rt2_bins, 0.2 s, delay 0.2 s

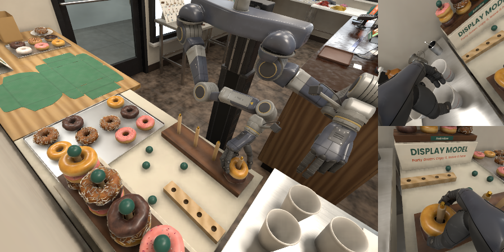R 378 316 80, 31 39 -86, 78 -62 0, 74, tips 15 2 124, 24 90 126, 6 91 126, -10 42 58, -22 42 52. L 375 485 258, 0 0 -100, -100 0 0, 39, tips 15 -20 125, 24 -74 125, 6 -74 125, -10 -40 66, -21 -39 59. Base. Camera 868 415 689, -60 -42 -68, -64 76 9

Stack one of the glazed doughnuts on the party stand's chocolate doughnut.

0 128 128 129 128 128 128 17 128 123 128 128 133 128 128 133 128 128 128 130 128 128 128 128 128 128 128 128 128 150 128 128 128 128 128 128 128 128 128 128 128 128 128 128 128 128 128 128
